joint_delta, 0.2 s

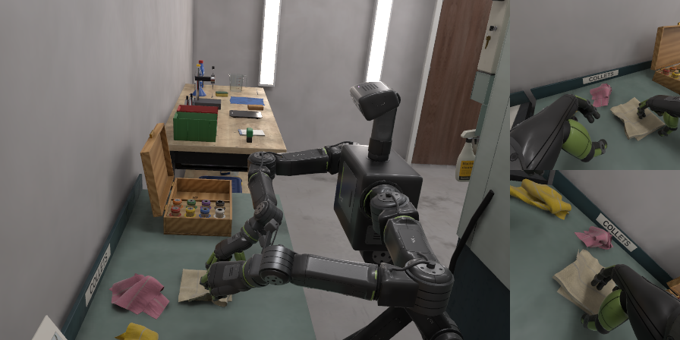R joints 86 -7 -97 87 -132 86 -85, 458 150 36, 2 -1 -100, 100 5 2, 54, tips 15 13 125, 24 81 125, 6 81 125, -10 41 66, -21 39 60. L joints 75 87 -74 102 -61 47 -173, 465 350 145, -1 -57 -82, -99 12 -6, 39, tips 15 -20 124, 23 -74 125, 6 -74 125, -10 -40 66, -21 -39 60. Torso joints 393. Base. Camera 484 1286 792, -7 -93 -35, -100 5 7

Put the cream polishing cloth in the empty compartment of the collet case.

R475498509489480508490501t500500500i500500500m500500500r500500500l500500500 L489500511500499501500501t500500500i500500500m500500500r500500499l500500500 B500500500
